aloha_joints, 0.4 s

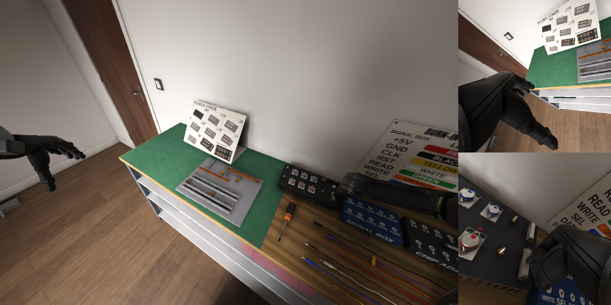R joints 81 77 -117 90 39 -49 99, 469 -537 74, 2 0 -100, 60 -80 2, 0, tips 18 37 67, 15 38 104, 5 37 63, -9 33 56, -19 32 50. L joints 156 84 -130 127 86 -80 42, 422 335 404, 0 0 -100, -100 0 0, 81, tips 13 10 103, 18 -89 104, 3 -90 105, -11 -90 102, -24 -88 86. Torso joints 837. Base. Camera 132 -6 665, 76 -10 -65, -13 -99 0
[2.719, 1.469, -2.263, 2.214, 1.495, -1.389, 0.735, 1.00, 0.013, 0.010, 0.103, 0.018, -0.089, 0.104, 0.003, -0.090, 0.105, -0.011, -0.090, 0.102, -0.024, -0.088, 0.086, 1.408, 1.337, -2.034, 1.573, 0.684, -0.856, 1.730, 0.00, 0.018, 0.037, 0.067, 0.015, 0.038, 0.104, 0.005, 0.037, 0.063, -0.009, 0.033, 0.056, -0.019, 0.032, 0.050, 0.837, 0.000, 0.000, 0.000]

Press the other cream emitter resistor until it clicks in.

[2.717, 1.457, -2.263, 2.210, 1.499, -1.385, 0.739, 1.00, 0.013, 0.010, 0.103, 0.018, -0.089, 0.104, 0.003, -0.090, 0.105, -0.011, -0.090, 0.102, -0.024, -0.088, 0.086, 1.405, 1.331, -2.035, 1.571, 0.700, -0.864, 1.717, 0.00, 0.018, 0.037, 0.067, 0.013, 0.051, 0.107, 0.005, 0.037, 0.062, -0.008, 0.034, 0.056, -0.019, 0.032, 0.050, 0.836, 0.000, 0.000, 0.000]
